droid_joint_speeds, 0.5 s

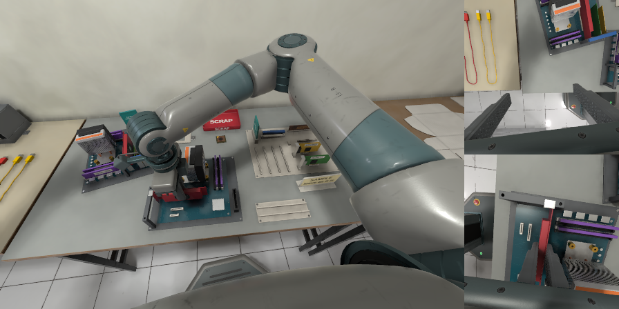R joints 93 2 -99 117 -91 81 30, 396 92 64, 0 0 -100, 100 -10 0, 14. L joints -2 116 14 114 -62 89 -151, 426 492 306, 0 0 -100, 3 -100 0, 128. Torso joints 626. Base. Head -12 52. Camera 129 -12 565, 60 -13 -79, -20 -98 0

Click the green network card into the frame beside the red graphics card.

[0.04, 0.01, 0.04, 0.00, 0.06, 0.02, -0.01, 0.77, 0.00, 0.00, 0.00, 0.00, 0.00, 0.00, 0.00, 0.00, 0.000, 0.000, 0.000, 0.000, 0.00, 0.00]
